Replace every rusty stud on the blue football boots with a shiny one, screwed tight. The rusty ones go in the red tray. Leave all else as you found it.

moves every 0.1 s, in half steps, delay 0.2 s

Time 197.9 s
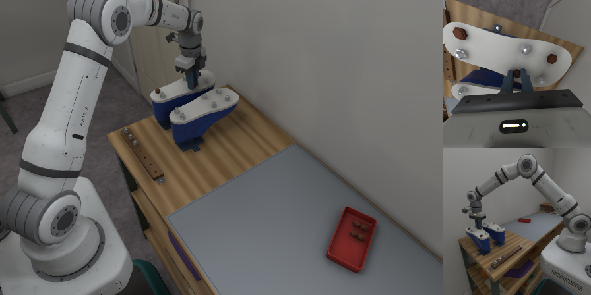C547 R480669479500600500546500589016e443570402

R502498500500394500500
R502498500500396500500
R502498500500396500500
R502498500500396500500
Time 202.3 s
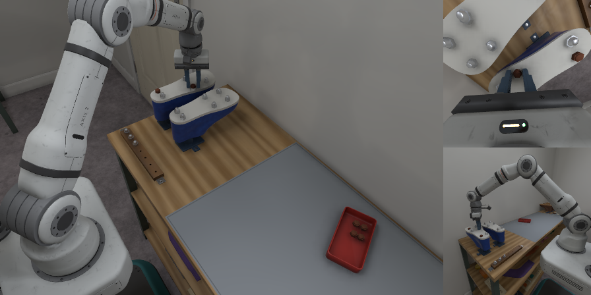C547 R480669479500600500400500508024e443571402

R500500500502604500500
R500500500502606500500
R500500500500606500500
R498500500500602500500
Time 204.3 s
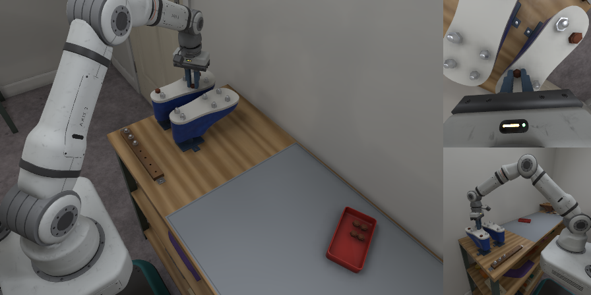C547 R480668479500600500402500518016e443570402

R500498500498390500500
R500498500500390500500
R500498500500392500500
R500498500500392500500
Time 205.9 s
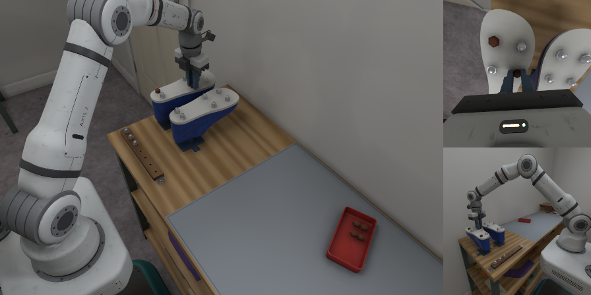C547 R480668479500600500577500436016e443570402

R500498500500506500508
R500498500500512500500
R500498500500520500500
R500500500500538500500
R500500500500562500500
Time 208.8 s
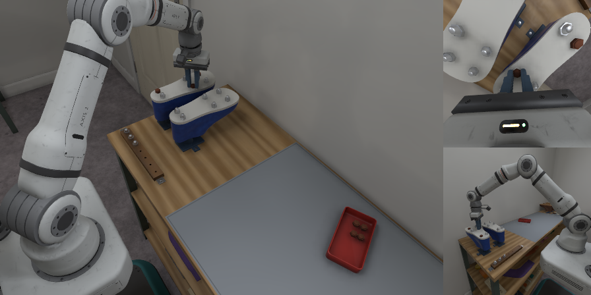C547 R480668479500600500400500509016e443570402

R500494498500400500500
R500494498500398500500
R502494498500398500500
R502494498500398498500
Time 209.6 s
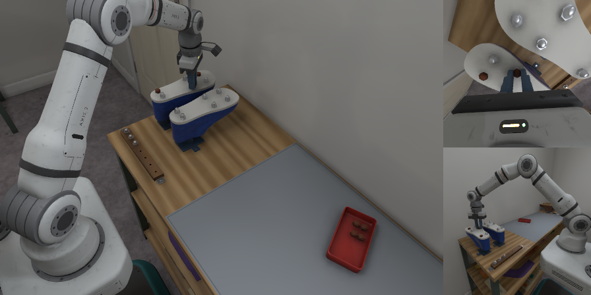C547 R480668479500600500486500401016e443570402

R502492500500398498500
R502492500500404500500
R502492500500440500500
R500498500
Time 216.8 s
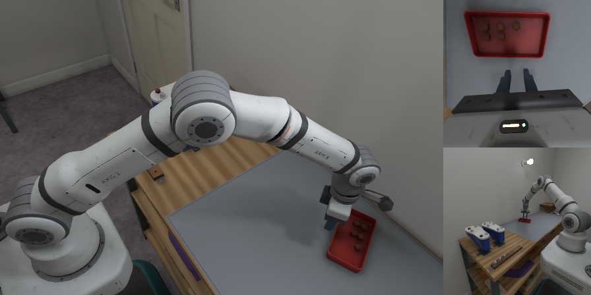C547 R572687358500600500457500410027e494582347

R406476553
R406478553
R406476553
R406476553
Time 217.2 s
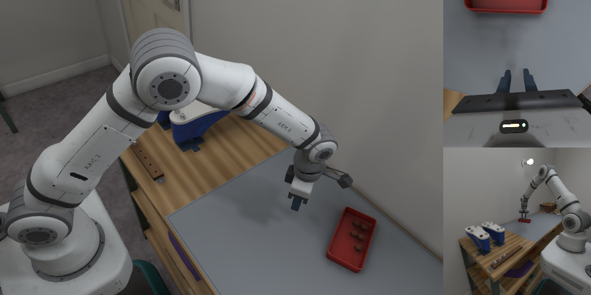C547 R552682369500600499457500410027e481567352

R408476554502498500500
R406476553
R406476553
R406476553
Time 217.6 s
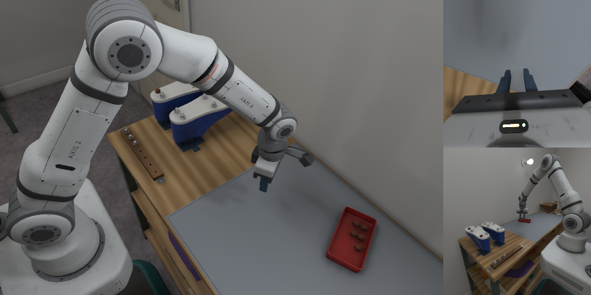C547 R534677380501600500457500410027e467557356

R408476554
R408476554
R406476553
R406476553
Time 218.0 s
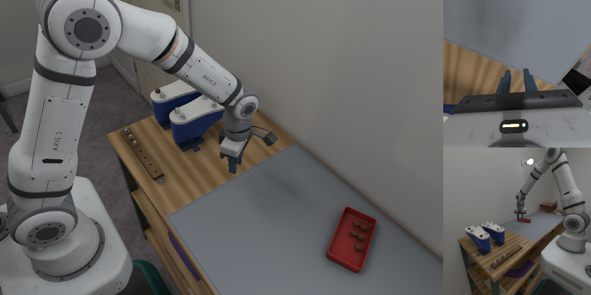C547 R511671393501600500458500409027e452550358

R406476553
R408476556
R408476556
R408476554
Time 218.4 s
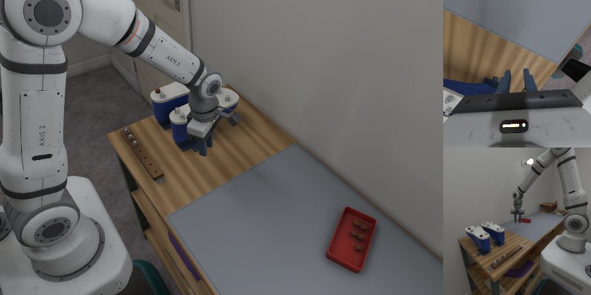C547 R490666404501600500458500409027e439545358

R411480552
R413490550
R417514549
R421536548
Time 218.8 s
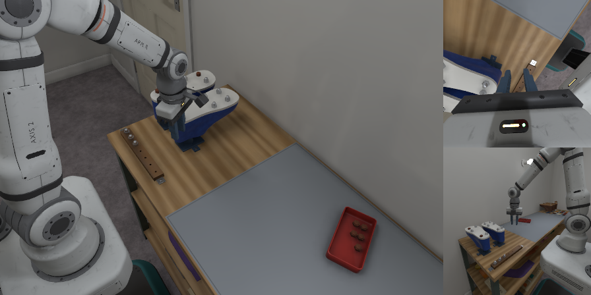C547 R473662414501600500458500409027e429543357

R423552548
R423560548
R421564548
R424564546
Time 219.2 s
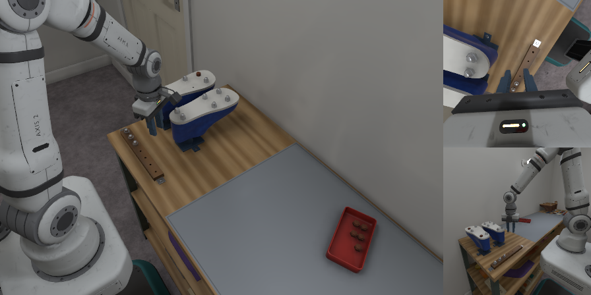C547 R453670425501600500458500409027e426544364

R428566545
R435564540
R452558529
R470546519
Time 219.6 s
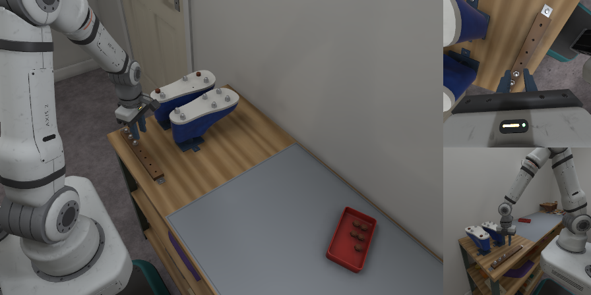C547 R437684435501600500458500409027e424549378

R488526510
hold
hold
hold
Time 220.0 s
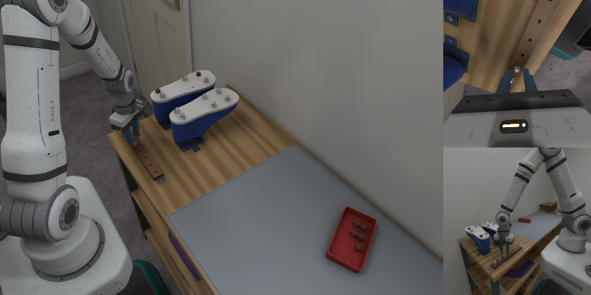C547 R431692438500600500458500409027e422554388

R500514502
R499528504
R501530504
R502522500
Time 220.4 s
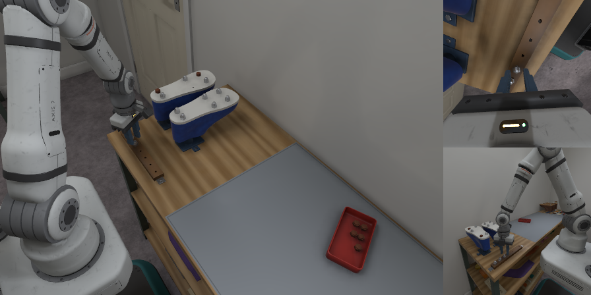C547 R431693438500600500458500409027e422555389

R500514498
R500508500
R500504500
hold
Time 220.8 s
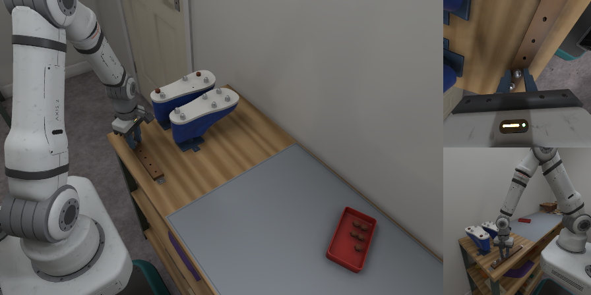C547 R431699438500600500458500409027e423558393

hold
R500500500500500500473
hold
hold
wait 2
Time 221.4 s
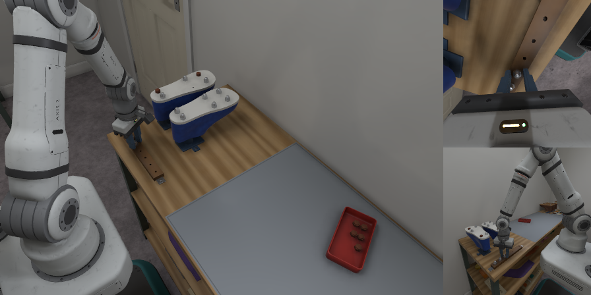C547 R431699438500600500458500409026e423558394

hold
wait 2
R500470500500496500500
R502442502500490500500
R509428506500480500500
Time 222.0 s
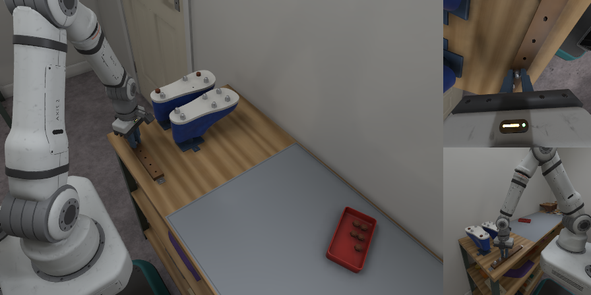C547 R431699439500600500458500409016e423558394

R518430514500470500500
R523430519500464500500
R526430521500464500500
R528432524500464500500
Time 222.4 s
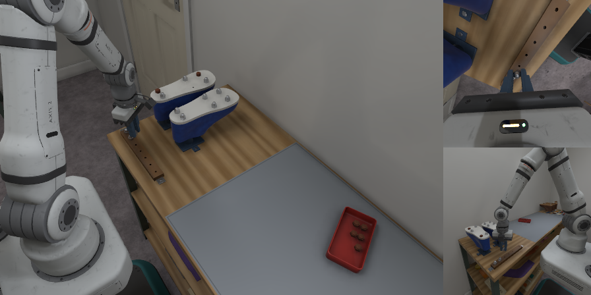C547 R433685440500600500471500404016e422552384

R530434526500464500500
R533438529498464500500
R541444532498464500500
R547458540500464500500
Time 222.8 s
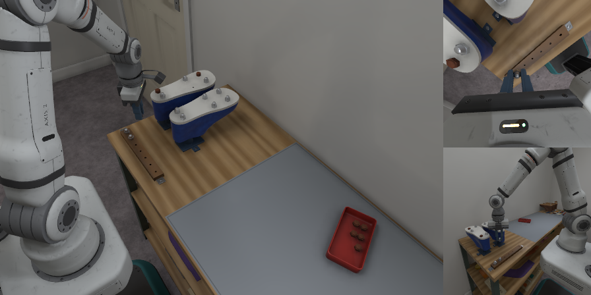C547 R439670445500600500498500400016e423549377

R553468543500464500500
R556480547500464500500
R558490550500464498500
R560498550502464498500
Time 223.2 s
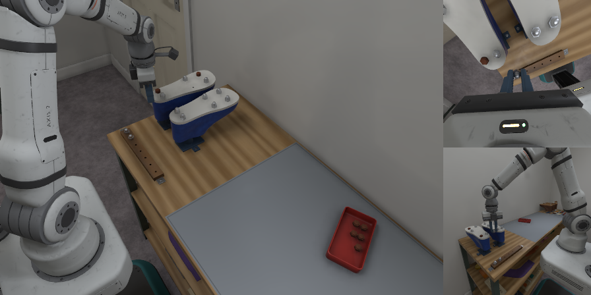C547 R449660454500600500526500403016e426550379

R560500548502464500500
R560500548500464500500
R560500550500464500500
R558500550500462500500
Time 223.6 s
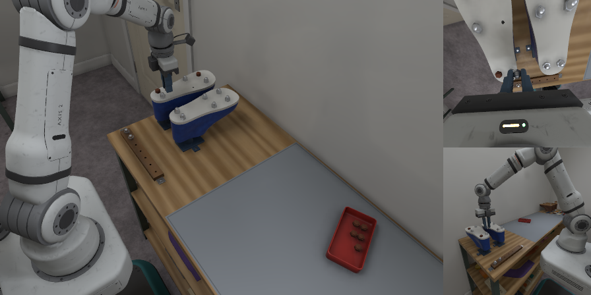C547 R462659464500600500551500414016e432555387

R558502548500464498500
R549504542502470498500
R537506532502476500500
R521504516500486500500
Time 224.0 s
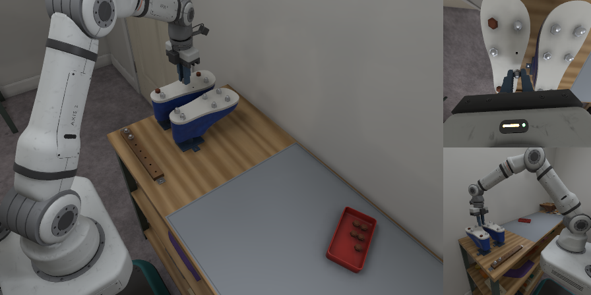C547 R473659474500600499570500429016e439564397

hold
hold
hold
R498516500
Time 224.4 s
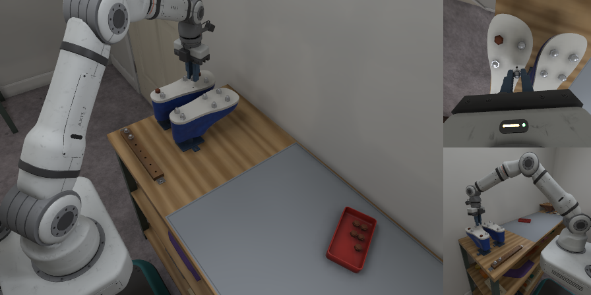C547 R480661479500600500580500440016e443568400

R498532500
R498532500
R500520500500502500500
R500514500500508500500
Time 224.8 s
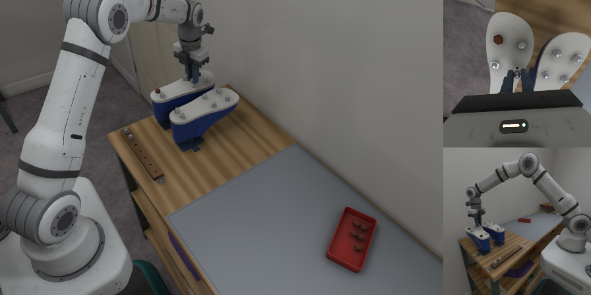C547 R480663479500600500580500440016e443569401

R500512500500514500500
R500510498500524500500
R500508500502532500500
R498506500500522500500
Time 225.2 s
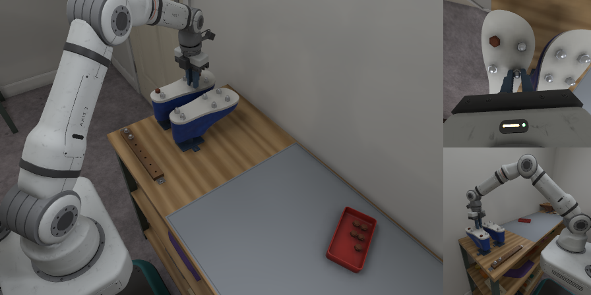C547 R480668479500600500576500435016e443570402

R498506500500508500500
hold
hold
R500506500500546500500
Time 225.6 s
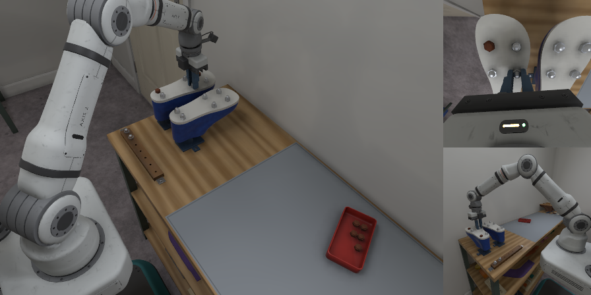C547 R480668479500600500566500425016e443570402

R500506500500592500500
R500506500500610500500
R500506500500612500500
R500506500500612500500
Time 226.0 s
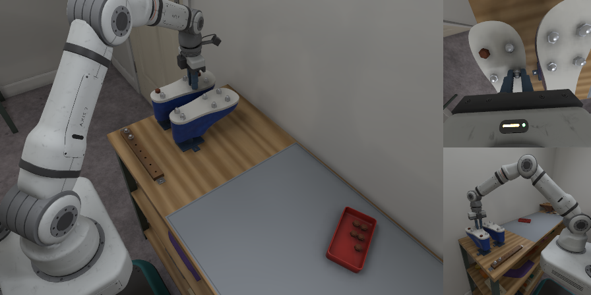C547 R480668479500600500537500407016e443570402

R500506500500612500500
R500504500500612500500
R500504500500612500500
R500504500500612500500
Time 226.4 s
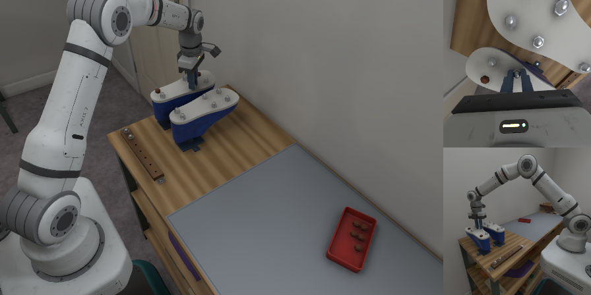C547 R480668479500600500466500406016e443570402

R500504500500612500500
R500504500500612500500
R500504500500612500500
R500504500500612500500
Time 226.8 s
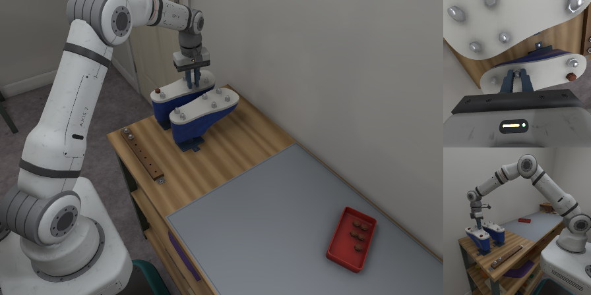C547 R480668479500600500404500471016e443570402

R500504500500612500500
R500504500500612500500
R500504500500612500500
R500504500500612500500
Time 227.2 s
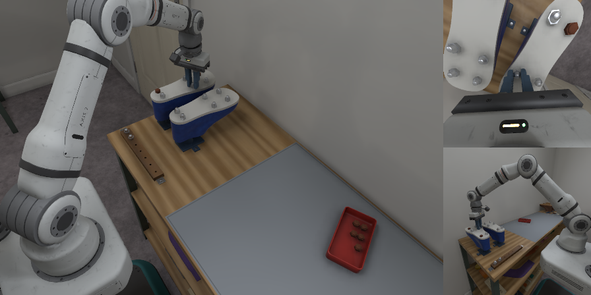C547 R480668479500600500414500551016e443570402

R500504500500612500500
R500502500500612500500
R500502500500612500500
R500502500500612500500
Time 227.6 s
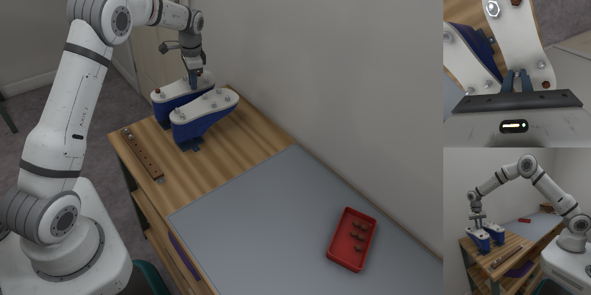C547 R480668479500600500480500598016e443570402

R500502500500612500500
R500502500500612500500
R500502500500612500500
R500502500500612500500
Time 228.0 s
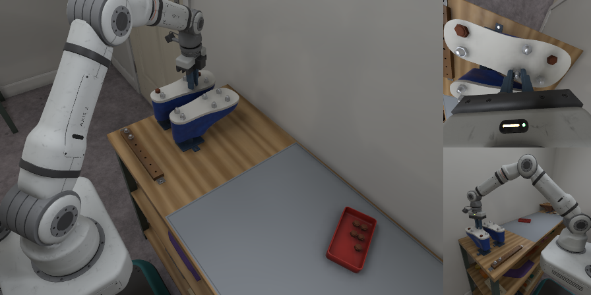C547 R480668479500600500551500586016e443570402

R500502500500604500500
R500502500500566500500
hold
hold
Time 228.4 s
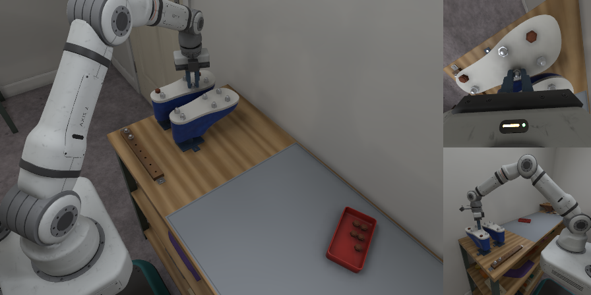C547 R480668479500600500599500512016e443570402

hold
R500502500500498500510
R500502500500494500508
R500502500500488500500
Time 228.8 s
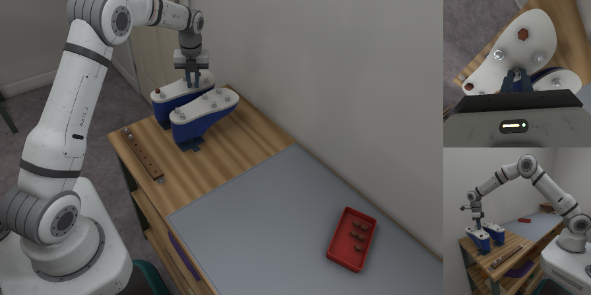C547 R480668479500600500600500501016e443570402

R500498500500480500500
R500498500500460500500
R500498500500438500500
R500500500500418500500
